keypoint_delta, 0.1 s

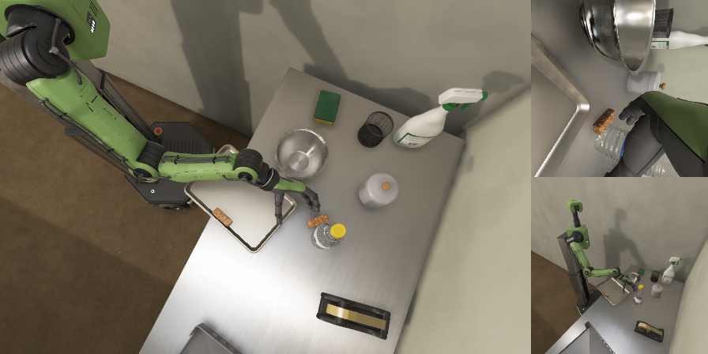R 99 941 143, 24 58 -78, 90 18 41, 95, tips 15 -8 124, 21 102 125, 4 102 125, -13 102 121. Camera 1024, 1 97 26, 100 -1 0

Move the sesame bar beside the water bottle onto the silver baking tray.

R538500493495521510509501507t500499500i500500500m500500500r500500500
